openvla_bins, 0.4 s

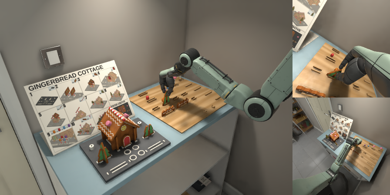R 107 -31 1136, 0 84 54, -53 -46 71, 5, tips 19 39 148, 21 74 150, 8 52 90, -13 48 79. Camera 631, -4 -87 -50

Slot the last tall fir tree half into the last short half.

128 128 128 128 128 128 0 128 132 128 129 123 128 128 128 128 128 128 128
